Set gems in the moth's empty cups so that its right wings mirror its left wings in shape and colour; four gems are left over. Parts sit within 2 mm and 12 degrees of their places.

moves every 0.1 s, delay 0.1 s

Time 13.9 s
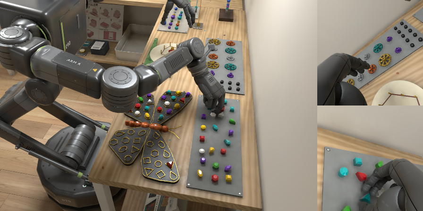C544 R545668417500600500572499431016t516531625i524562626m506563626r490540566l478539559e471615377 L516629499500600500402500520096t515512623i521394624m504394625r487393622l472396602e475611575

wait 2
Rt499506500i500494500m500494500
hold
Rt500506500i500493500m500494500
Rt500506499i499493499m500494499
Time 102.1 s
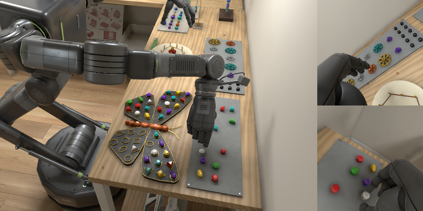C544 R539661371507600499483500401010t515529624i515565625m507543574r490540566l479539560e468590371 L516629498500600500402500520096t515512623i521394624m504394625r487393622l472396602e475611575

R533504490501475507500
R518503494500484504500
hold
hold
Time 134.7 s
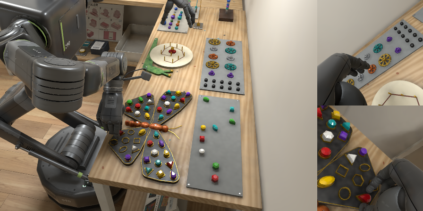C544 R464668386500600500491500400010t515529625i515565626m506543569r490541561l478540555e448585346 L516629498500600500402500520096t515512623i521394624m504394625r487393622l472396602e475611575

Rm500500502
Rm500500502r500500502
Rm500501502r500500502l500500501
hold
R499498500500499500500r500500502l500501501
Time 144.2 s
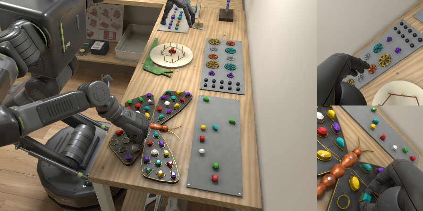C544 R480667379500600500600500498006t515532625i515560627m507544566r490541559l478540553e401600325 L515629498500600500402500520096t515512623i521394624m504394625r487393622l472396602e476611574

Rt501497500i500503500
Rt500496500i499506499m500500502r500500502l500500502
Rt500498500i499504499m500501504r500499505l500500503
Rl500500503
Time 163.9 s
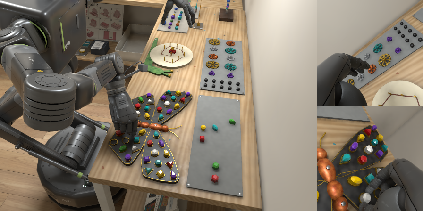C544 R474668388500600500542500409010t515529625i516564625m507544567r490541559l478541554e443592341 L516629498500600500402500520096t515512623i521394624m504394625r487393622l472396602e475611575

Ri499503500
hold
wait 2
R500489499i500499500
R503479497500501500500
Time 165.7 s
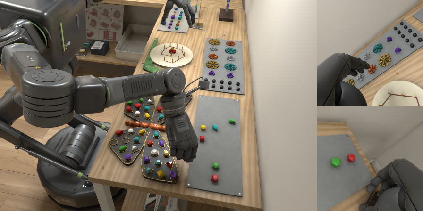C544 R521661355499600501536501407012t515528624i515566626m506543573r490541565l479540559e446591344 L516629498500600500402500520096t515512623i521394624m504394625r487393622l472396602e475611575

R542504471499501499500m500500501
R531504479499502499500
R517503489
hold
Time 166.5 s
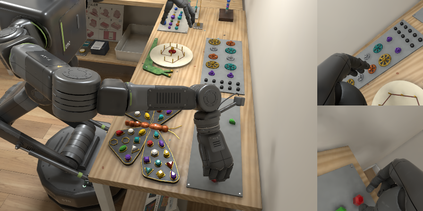C544 R537663345500600500534500406012t515528624i515566625m506543574r490540566l478539560e454594350 L515629498500600500402500520096t515512623i521394624m504394625r487393622l472396602e475611575

R501516501
R501520501
R500514501
hold
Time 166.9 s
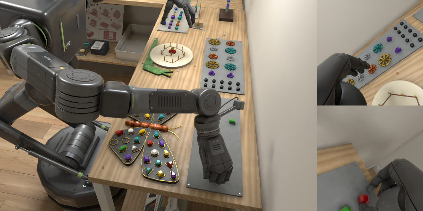C544 R538668345500600500534500406012t515528624i515565625m506543574r490540566l478539560e455597351 L516629498500600500402500520096t515512623i521394624m504394625r487393622l472396602e475611575

hold
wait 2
Rt500503500i500497500
Rt500505500i500495500
Rt500505500i500495500
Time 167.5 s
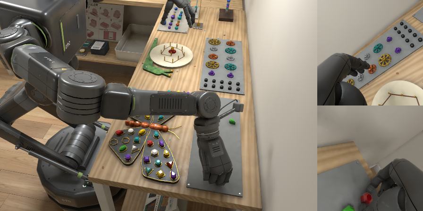C544 R538669345500600500534500406010t515529625i515564626m506543574r490540566l478539560e455597351 L516629498500600500402500520096t515512623i521394624m504394625r487393622l472396602e475611575

Rt500505500i501494500
Rt500502499i500497499
Rt500506498i501494498m500500497r500501498l501501498
R499497500r500500497
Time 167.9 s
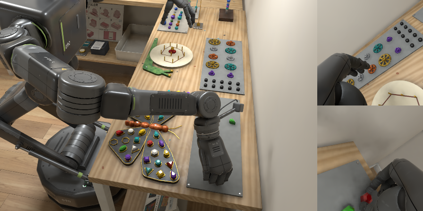C544 R538669345500600500534500406006t515531625i515561626m506543574r490540566l478539559e455597351 L516629498500600500402500520096t515512623i521394624m504394625r487393622l472396602e475611575

R498488500t500508498i501493498m500500497l501500497
R495479502m500500497r500500497l500500497
R483479508m500500497r500500497e489484491
R469485516
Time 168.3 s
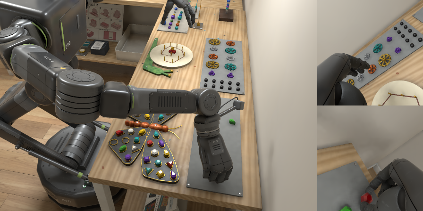C544 R536663346500600500534500406005t515532624i515561625m507544570r490540562l479539556e453594349 L516629498500600500402500520096t515512623i521394624m504394625r487393622l472396602e475611575

R455492522t501507498m500500497r500501498l500501498
R450494526
R446496528
R445496528
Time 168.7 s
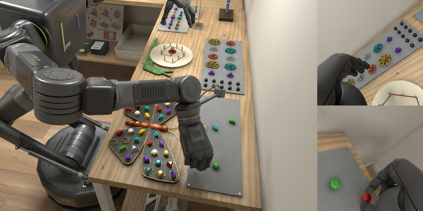C544 R521661354500600500534500406005t515532624i515561625m507544567r490541560l479540554e443590341 L515629498500600500402500520096t515512623i521394624m504394625r487393622l472396602e475611575

R445497527
R445498528e481496489
R445499528e484497491
R445500528e487498493
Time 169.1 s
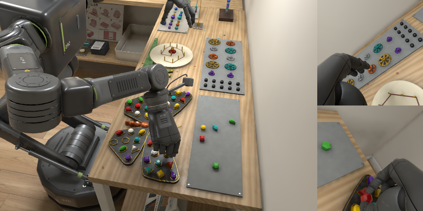C544 R500660364501600500534499406005t515532624i515561625m507544567r490541560l479540554e435588337 L515629498500600500402500520096t515512623i521394624m504394625r487393622l472396602e476611575

R445501528e489501493
R446500528e494501497
R451502525e498503498
R459504521e502502500
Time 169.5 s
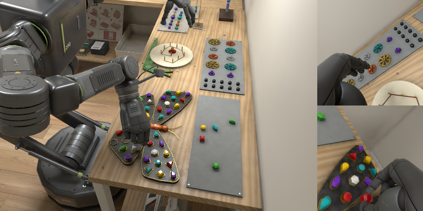C544 R478660376501600500534499406005t515532624i515561625m507544567r490541560l479540554e432589335 L515629498500600500402500520096t515512623i521394624m504394625r487393622l472396602e476611575

R473512513
R487516507
R496513502
hold
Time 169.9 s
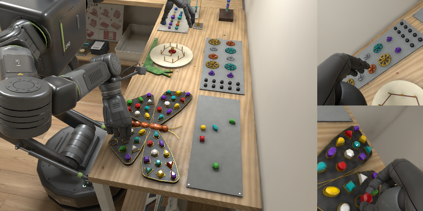C544 R471665379500600500534500406005t515532624i515561625m507544567r490541560l479540554e434592336 L516629498500600500402500520096t515512623i521394624m504394625r487393622l472396602e476611574

hold
hold
hold
hold
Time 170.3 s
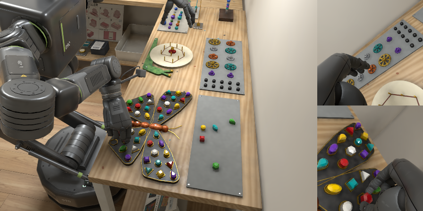C544 R471666379500600500534500406005t515532624i515561625m507544567r490541560l479540554e434592336 L515629498500600500402500520096t515512623i521394624m504394625r487393622l472396602e476611574

R500500500500502500500
R501501500500504500500
R500503500
R500505500
hold
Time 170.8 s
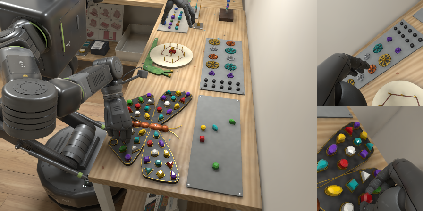C544 R471667379500600500530500405005t515532624i515561625m507544567r490541560l479540554e435592336 L516629498500600500402500520096t515512623i521394624m504394625r487393622l472396602e476611575

hold
hold
Rt502505499i501495499m500500499r500501499
Rt500502500i500498500r500500499
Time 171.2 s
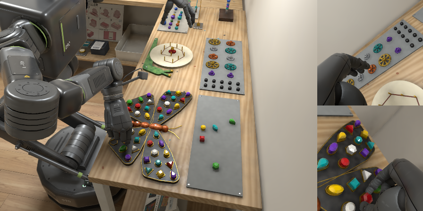C544 R471668379500600500530500405006t515532624i516561626m507544567r490542559l479540554e436593336 L516629498500600500402500520096t515512623i521394624m504394625r487393622l472396602e476611575

Rt500499500i500501500m500500501r500499500
Rt500499500i500501500m500500501r500499501
Rt500498500i500502500
Rt500498500i500502500
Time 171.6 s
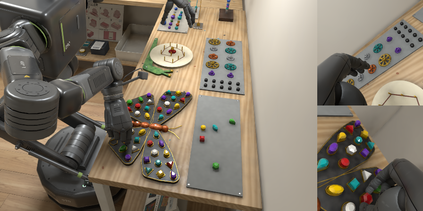C544 R471668379500600500530500405008t515530625i515562626m507544568r490541560l479540554e436593336 L516629498500600500402500520096t515512623i521394624m504394625r487393622l472396602e476611574

hold
Ri499502500m500500501r500500501l500500501
Rm500500502r500500502l500500502
Rm500501503r500501503
Rm499501503r499501503l500500502
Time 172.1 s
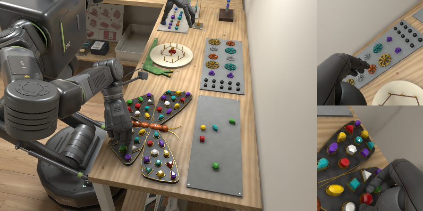C544 R471668379500600500530500405011t515529624i515565626m507544569r490541562l478540555e436593336 L515629498500600500402500520096t515512623i521394624m504394625r487393622l472396602e476611574

Rm499500502r500500502
Rm500500502r500500502l500500502
Rm500500502
Rm500500502r500500502
Rl500500501
R499493500m500500501r500499501
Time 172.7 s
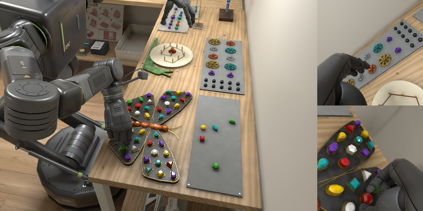C544 R471668379500600500530500405011t515529624i515565626m506544573r490541566l478540558e436593336 L516629498500600500402500520096t515512623i521394624m504394625r487393622l472396602e476611575

R500483500m500499501
R509479497l501499501
R524483492
R539491486500499500500
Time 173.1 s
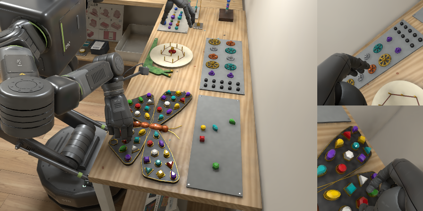C544 R475662378500600500530500405011t515529624i515565626m506543574r490540566l479540559e434590336 L515629498500600500402500520096t515512623i521394624m504394625r487393622l472396602e476611575

R549495482e507494505
R555496480500498499500e511494508
R557497480
R557498480
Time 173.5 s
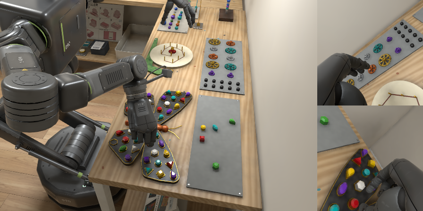C544 R498661370499600500532500405011t515529624i515565626m506543574r490540566l479539559e438588338 L516629498500600500402500520096t515512623i521394624m504394625r487393622l472396602e476611575

R556499480500499499500
R556499480
R556500479500498499500
R556501480
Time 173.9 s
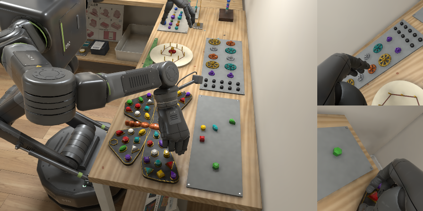C544 R517661363500600500533500406011t515529624i515565626m506543574r490540566l479539559e446589344 L516629498500600500402500520096t515512623i521394624m504394625r487393622l472396602e475611575

R556502480
R551503482499499499500
R540504485
R526504491500499499500
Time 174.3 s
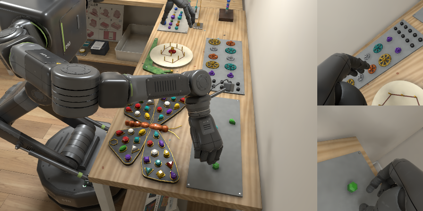C544 R536662356499600500534500406011t515529624i515565626m506543574r490540566l479539559e456593352 L516629498500600500402500520096t515512623i521394624m504394625r487393622l472396602e475611575

R512502496500499499500
hold
hold
R499499500
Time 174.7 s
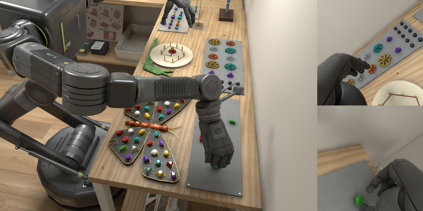C544 R539663355500600500535500406011t515529624i515565626m506543574r490540566l479539559e457594354 L515629498500600500402500520096t515512623i521394624m504394625r487393622l472396602e475611575

R499501500
R500510500
R500520501
R500517500
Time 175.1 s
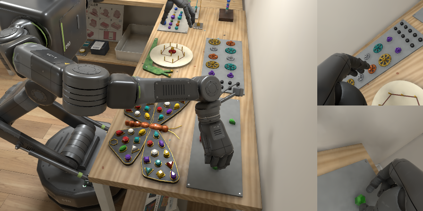C544 R540666355500600500535500406011t515529624i515565626m506543574r490540566l479539559e458596354 L515629498500600500402500520096t515512623i521394624m504394625r487393622l472396602e475611575

R500508500
hold
hold
Rt501503500i501495500
Rt500505500i501493500
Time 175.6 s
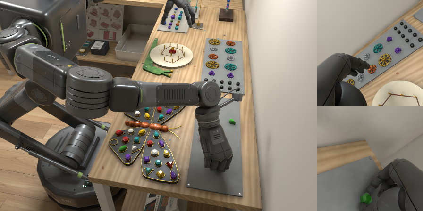C544 R540669355500600500535500406010t515529624i515565626m506543574r490540566l479539559e458597354 L515629498500600500402500520096t515512623i521394624m504394625r487393622l472396602e475611575

Rt500505500i501493500
Rt500501500i500497499
Rt501505499i501493498m500500499r500500499
Rt501507498i501493497m500500497r500500497l500500497
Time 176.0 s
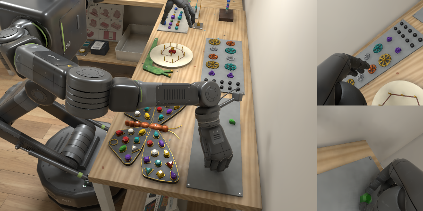C544 R540669355500600500535500406006t515530625i516560626m506543574r490540566l479539559e458597354 L516629498500600500402500520096t515512623i521394624m504394625r487393622l472396602e475611575

R499497500500501500500t501509498i501492498
R498488500500503500500t501508498i501493498m500500497r500500497
R495479501500505500500m500500497r500500497l500500498
R483479505500508500500m500500497l500501498e494485496
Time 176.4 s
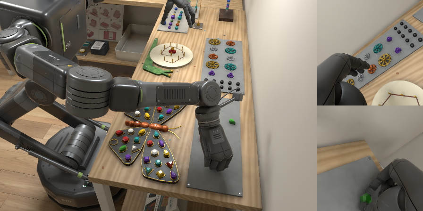C544 R540666355500600500533500406006t515531625i516560626m506543571r490540563l479539556e458596354 L516629498500600500402500520096t515512623i521394624m504394625r487393622l472396602e475611575

R468486509500511500500e488485490
R455492513500513500500m500500497r500501498l500501498
R448495514500513500500
R445496515500514500500
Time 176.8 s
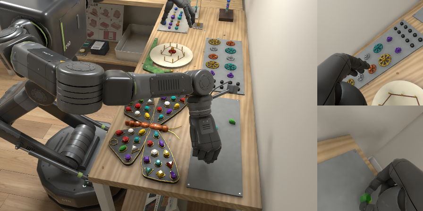C544 R525661360501600500517500401006t515531625i516560626m506544567r490541560l478541554e453591349 L515629498500600500402500520096t515512623i521394624m504394625r487393622l472396602e475611575

R443497515500514501500
R443497516500514501500
R443498516500514501500
R443499516501515501500
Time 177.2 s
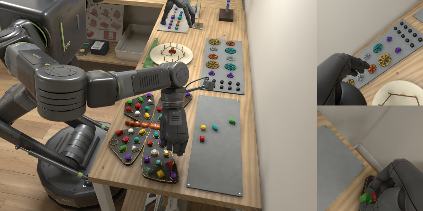C544 R504660365501600499499499400006t515531625i516560626m507544566r491541559l478541553e446590343 L516629498500600500402500520096t515512623i521394624m504394625r487393622l472396602e475611575

R444499515501514501500e486498490
R444499515500514501500e488490493
R444499516500514500500e490489496
R443500516500515500500e490493495
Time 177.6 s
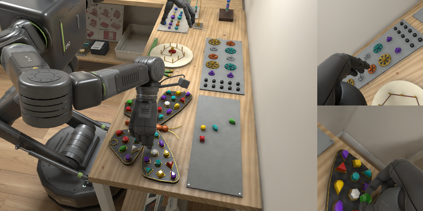C544 R486660370501600500483500401006t515531625i516560626m507544566r491541559l478541553e441587340 L516629498500600500402500520096t515512623i521394624m504394625r487393622l472396602e476612575

R444501516500514501500e492491496
R449504514500514501500e496494499
R458505512501513501500e496497498
R473511507501512501500
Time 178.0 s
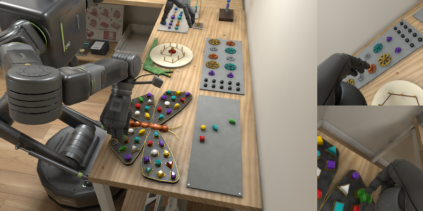C544 R464661376501600499464500407006t515531625i516560626m507544566r491541559l478541553e438585339 L516629498500600500402500520096t515512623i521394624m504394625r487393622l472396602e476611575

R486516503501510501500
R496514501500506501500
hold
hold
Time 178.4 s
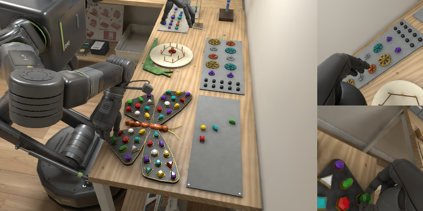C544 R461666377500600500455500411006t515531625i516560626m507544566r491541559l478541553e439588339 L516629498500600500402500520096t515512623i521394624m504394625r487393622l472396602e475611575

hold
hold
hold
R499502499500501500500
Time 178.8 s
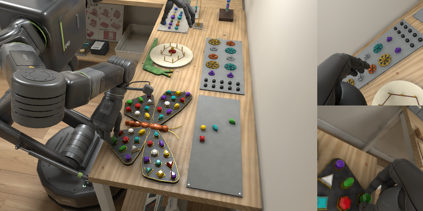C544 R461666377500600500455500411006t515531625i516560626m507544566r491541559l478541553e439588339 L515629498500600500402500520096t515512623i521394624m504394625r487393622l472396602e475611575

R500505499
hold
hold
hold
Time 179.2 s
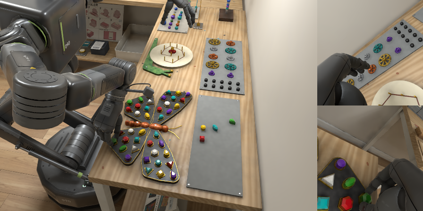C544 R461667377500600500455500411006t515531625i516560626m507544566r491541559l478541553e440589339 L515629498500600500402500520096t515512623i521394624m504394625r487393622l472396602e475611575

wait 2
Rt500504499i500496499
Rt499500500i500499500
Rt500499500i500501500
Rt500498500i500502500
Rt501498500i500502500
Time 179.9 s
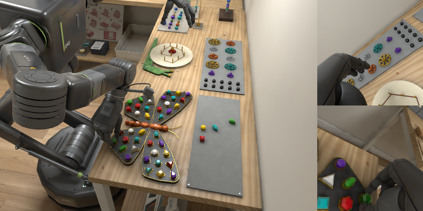C544 R461667377500600500455500411008t515529625i515561626m507544566r491541559l478541553e440589339 L516629498500600500402500520096t515512623i521394624m504394625r487393622l472396602e475611575

Rt501497500i500503500
Rt500497500i499505500m500500502r500500502l500500502
Rt500499499i500504499m500501504r500500503l501498503
Ri500502499r500500504
